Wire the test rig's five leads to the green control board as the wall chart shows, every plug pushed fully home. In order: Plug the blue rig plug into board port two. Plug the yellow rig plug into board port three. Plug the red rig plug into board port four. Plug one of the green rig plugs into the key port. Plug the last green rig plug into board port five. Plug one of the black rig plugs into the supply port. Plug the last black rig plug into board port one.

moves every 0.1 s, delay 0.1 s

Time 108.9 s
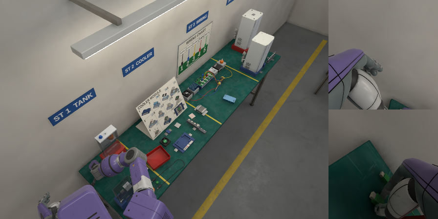C551 R393859411519594528418500557003t515534624i516560626m506544570r490541562e466770386 L390748329518560578598488486096t515512623i521394624m504394625r487393622e375774253

hold
Rm500500497r500501497
hold
hold
Rm500500497r500501498
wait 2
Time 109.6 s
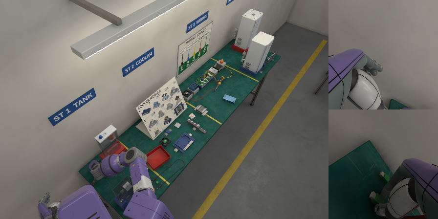C551 R393859411519594528418500557003t515534624i516560626m507545565r490542556e466770386 L390748329518560578598488486096t515512623i521394624m504394625r487393622e375774253

hold
R501495500
R502489501
R502482504t502514496i503485495m500501499
R503479505t501508498i501490497
R503480505t501507498i501491497
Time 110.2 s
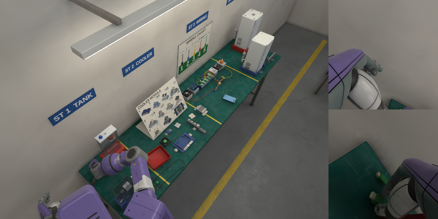C551 R394855411520594528418500557003t515534624i516560626m507545563r490543556e468768387 L390747329518560578598488486096t515512623i521394624m504394625r487393622e375774253

R502483505
R501490503m500499501
R501496501i501492498r500500501
hold
hold
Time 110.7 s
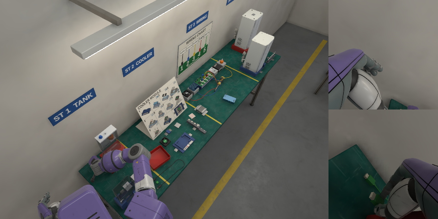C551 R395848413520594528418500557004t515533624i516560626m507545563r490543556e472765389 L390748329518560578598488486096t515512623i521394624m504394625r487393622e375774253

hold
Li499500500m500507500r500502500
Li497500500m500533494r500520501
Li495500500m501555473r501552487
Li495500500m502551457r502562458
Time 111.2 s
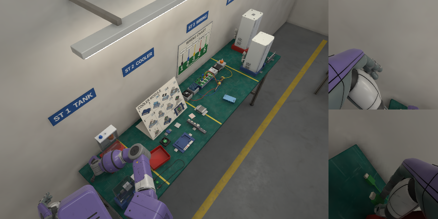C551 R395848413520594528418500557004t515533624i515560626m507544563r490543557e472765389 L390747329518560578598488486086t515512623i518395624m504428618r488417621e375774253

Lm502528460r502542447
Lm501509478r502515460
Lm500502492r501502486
Lm500501495r500500494
Lr500500497
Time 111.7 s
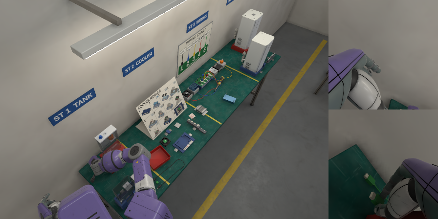C551 R395848413520594528418500557004t515533624i515560626m507544563r490543557e472765389 L390747329518560578598488486072t515512623i515395624m506457577r490460569e375774253

hold
hold
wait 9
R499485499501498503500e507492503 Lt500498501i500506502
R498469498503497507500e517486505 Lt500493502i500513502
R497455498504495511500e526484506 Lt500488501i500516501
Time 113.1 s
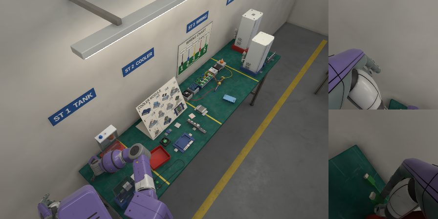C551 R394844413516594530417497556004t515533624i515560626m507544563r490543557e475762390 L390748329518560578598488486069t515511623i515398625m506457575r490460566e375774253

R496448497505494514500t502509498i502491497e530485505 Lt500487501i500512500
R495443497505494515500t502511497i502489496e532485504 Lt500490500i500509500
R495444497505495515500t502512496i502487495m500501499r500500499e530487502 Li500511500
R495443498506496516500t501514495i502486495e528490500 Li500511500
R496444498506496517500t501516495i502485495e526490499 Lt500499498i500511500
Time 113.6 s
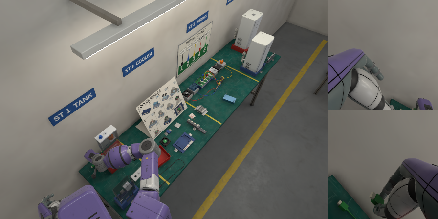C551 R391816412490592539416471547004t516533624i516559625m507545563r490543556e490755391 L390747329518560578598488486043t515495626i515419626m506457575r490460566e375774253

R495444497506496518500t501517494i503483494 Lt500493499i500505500
R495444497506497518500 Lt500490500i500504500
R494443497507498519500 Lt500489500
R495444497507499519500 L500500501500501501500t500489500i500502500
R495446497506500520500t501515495i502484494 L502502504497505506500t500496500i500507499m500500499e493489490
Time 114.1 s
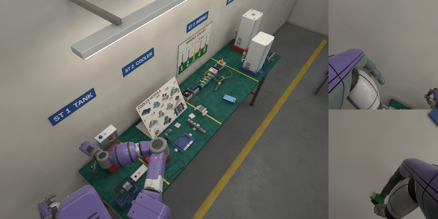C551 R388786411460578547429441537003t516534624i516559626m507545563r490543556e500752390 L390747329518560578598488486029t515485625i515427626m506457575r490460566e375774253

R494444497507501521500t501513496i502486495 L503503508494510513500t501485497i502519495m500500497r500499498e487476482
R493444497507501522500t502515495i503484494 L505504512492515519500t500498500i499500500m500499500r500499500e487472481
R493445496507502522500t501513496i502486495 L506506514490519522500t500499500i499494501r500500501e492478489
R493445497507503522500t502515495i503484494 L507507515489521524500e495484495
R492448497507504522500t501517494i503483493 L507508515489521525500e497487498
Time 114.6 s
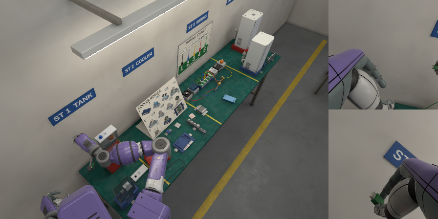C551 R384756409436552556457415530004t516534624i516559626m507545563r490543556e499751390 L392750334515575565592513463020t515478624i515430625m506456574r490460566e370763247

R491446497508505523500 L507508514489521525500
R491445496508507524500 L507509513489521525500
R491448496508508524500 L506510512490520524500
R490447496507509524500e462496501 L506509512490520524500
R492448495506507519500e466491499 L505510511490520524500
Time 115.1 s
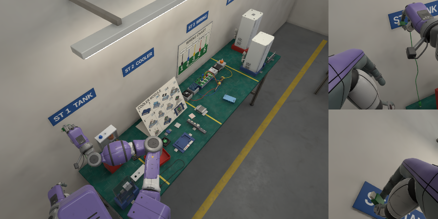C551 R379727408429515568498402520003t516534624i516559625m507545563r490543556e485750391 L395755340498589546561537430021t515478624i515429625m506456574r490460567e369757248

R494447491505505513500e472488498 L506510511489521525500
R497450486502503506500t501511497i502488496e479485497 L505509510490520524500
R498453479t500507498i501492498e483483497 L505510510489520524500
R500454472e484481496 L503509509489521524500
R499460467m500500501e482482495 L503510508489520524500
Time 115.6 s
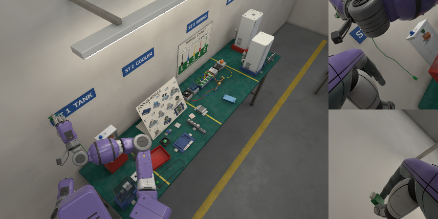C551 R377700401432500573515402515004t516533624i516560626m507545563r490543556e473742390 L397761345472590533513537408021t515478624i515429625m506456574r490460567e370750250

R499461462t501508498r500500501e476480492 L502509508490521525500
R498465459e474479490 L502509508490521524500
R498468457501500500500e473478488 L501510508489520524500
R499469457e473478486 L501509508490519523500
R498475459e474479485 L500510506491516519500e501493503
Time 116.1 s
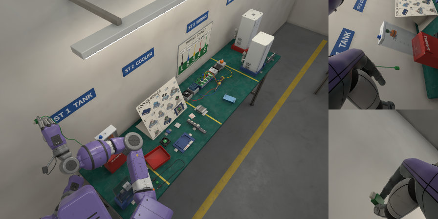C551 R376681380432500574515402514004t516533624i516560626m507545563r490543557e460731385 L396765350446578531466514407021t515478624i515429625m506456574r490460567e371742253

R498476461e475478483 L500506504494512514500e502492503
R498480463e478480483 L500505502497507508500
R500481466e481481483
R499485469
R498487473
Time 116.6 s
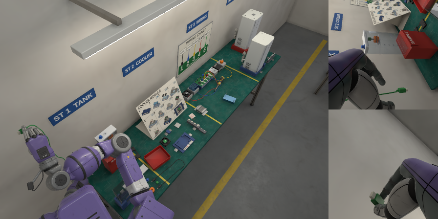C551 R376670361432500573515402514004t516533624i516560626m507545563r490543557e449721376 L396767351438570535451500413021t515478624i515429625m506456574r490460567e371740253

R499488477
R499490479
R500492483
R500494486
R500495490
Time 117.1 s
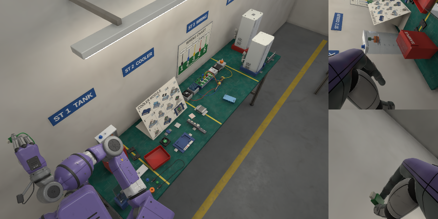C551 R375665350432500574515402514004t516533624i516560626m507545563r490543557e444717370 L396767351438570535452500413021t515478624i515429625m506456574r490460567e371740253

R499497494e498493494
R499498497
hold
R500500500
hold
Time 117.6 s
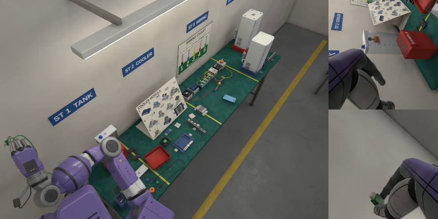C551 R375664348432500573515402514004t516533624i516560626m507545563r490543557e443715369 L396767351438570535452500413021t515478624i515429625m506456574r490460567e371740253

hold
hold
hold
hold
hold
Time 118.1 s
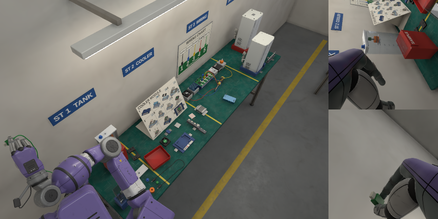C551 R375664348432500573515402514004t516533624i516560626m507545563r490543557e443715369 L396767351438570535452500413021t515478624i515429625m506456574r490460567e371740253

hold
hold
hold
hold
Rt499508498
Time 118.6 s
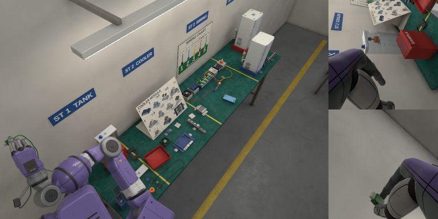C551 R375664348432500573515402514004t516533624i516560626m507545563r490543557e443715369 L396767351438570535452500413021t515478624i515429625m506456574r490460567e371740253

hold
hold
hold
hold
hold
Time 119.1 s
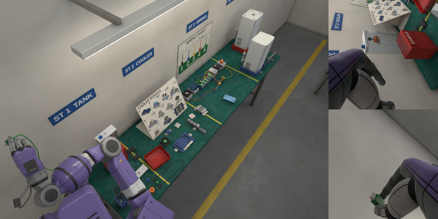C551 R375664348432500573515402514004t515533624i516560626m507545563r490543557e443715369 L396767351438570535452500413021t515478624i515429625m506456574r490460567e371740253

hold
hold
hold
hold
hold
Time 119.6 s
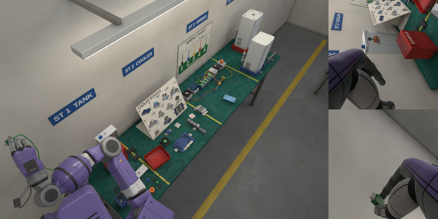C551 R375664348432500573515402514004t515533624i516560626m507545563r490543557e443715369 L396767351438570535452500413021t515478624i515429625m506456574r490460567e371740253

hold
hold
Rt501508498
hold
hold
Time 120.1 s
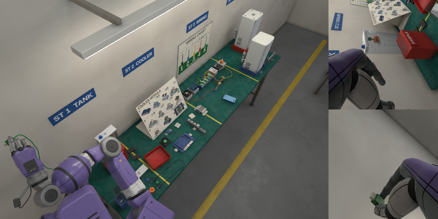C551 R375664348432500573515402514004t515533624i516560626m507545563r490543557e443715369 L396767351438570535452500413021t515478624i515429625m506456574r490460567e371740253

hold
hold
hold
hold
hold
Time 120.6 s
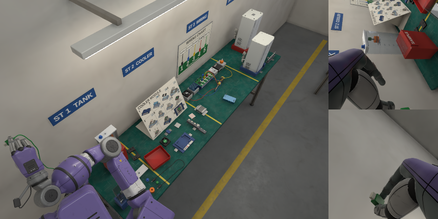C551 R375664348432500573515402514004t515533624i516560626m507545563r490543557e443715369 L396767351438570535452500413021t515478624i515429625m506456574r490460567e371740253

hold
hold
hold
hold
hold
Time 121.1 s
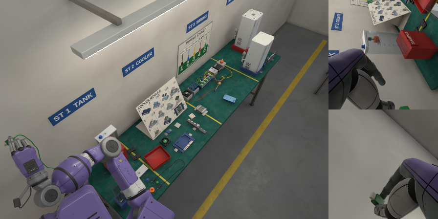C551 R375664348432500573515402514004t515533624i516560626m507545563r490543557e443715369 L396767351438570535452500413021t515478624i515429625m506456574r490460567e371740253

hold
hold
hold
hold
hold
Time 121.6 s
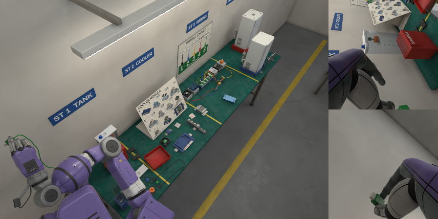C551 R375664348432500573515402514004t515533624i516560626m507545563r490543557e443715369 L396767351438570535452500413021t515478624i515429625m506456574r490460567e371740253

hold
hold
hold
hold
hold
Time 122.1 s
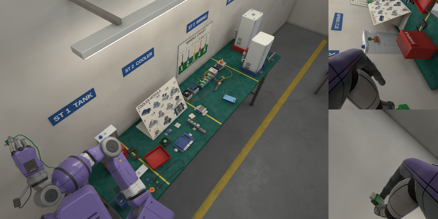C551 R375664348432500573515402514004t515533624i516560626m507545563r490543557e443715369 L396767351438570535452500413021t515478624i515429625m506456574r490460567e371740253

L497505507499494501500
L493511514499487502500
L486517518499485503500
L479520517500486503500
R500500500 L478518512500489502500
